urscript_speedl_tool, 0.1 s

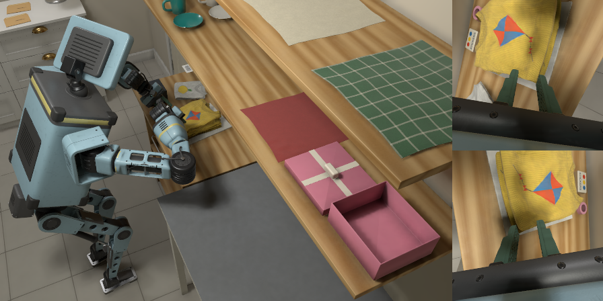R -238 1325 1503, 28 78 55, 70 -56 44, 30. L -313 1326 1628, 61 79 2, -70 55 -45, 30. Base. Camera 1449, -2 71 71, 100 2 0

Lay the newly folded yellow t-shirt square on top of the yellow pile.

speedl(in_tool([0.018, 0.039, -0.091, 0.00, 0.00, 0.00]), a=5) # right
rq_move(186) # right
speedl(in_tool([0.018, -0.039, -0.084, 0.00, 0.00, 0.00]), a=5) # left
rq_move(185) # left
set_base([0.000, 0.000, 0.00])
